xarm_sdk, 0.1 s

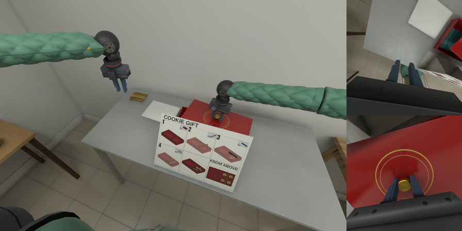R 761 -156 935, 0 0 -100, 37 93 0, 31. L 676 346 1152, 0 -1 -100, 1 -100 1, 24. Base. Head 9 46. Camera 145 14 1566, 68 10 -72, 15 -99 0
right.set_servo_cartesian([761.3, -156.3, 935.4, -179.9, 0.0, 158.6])
right.set_gripper_position(239)
left.set_servo_cartesian([675.6, 345.6, 1151.8, 179.7, -0.1, 0.4])
left.set_gripper_position(185)
base.move(0.0, 0.0, 0.0)
head.move(8.5, 45.7)

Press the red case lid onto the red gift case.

right.set_servo_cartesian([772.7, -117.7, 926.3, -179.8, 0.0, 167.8])
right.set_gripper_position(0)
left.set_servo_cartesian([675.6, 346.2, 1151.3, 179.7, -0.1, 0.4])
base.move(-0.1, 0.1, 0.0)
